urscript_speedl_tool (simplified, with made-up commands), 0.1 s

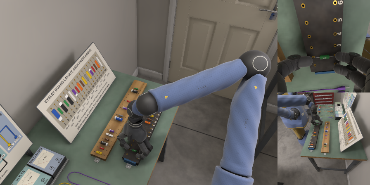R -30 1065 578, -6 98 -20, 86 -5 -52, 47, tips 0 -36 159, 15 34 160, -15 34 159. Base. Camera 1945, 0 75 67, 100 0 0

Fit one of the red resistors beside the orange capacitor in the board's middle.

speedl(in_tool([-0.005, -0.001, -0.027, 0.00, 0.00, 0.00]), a=5)
rq_move(175)
set_thumb([0.000, 0.000, 0.000])
set_index([0.000, 0.000, 0.000])
set_middle([0.000, 0.000, 0.000])
set_base([0.000, 0.000, 0.00])
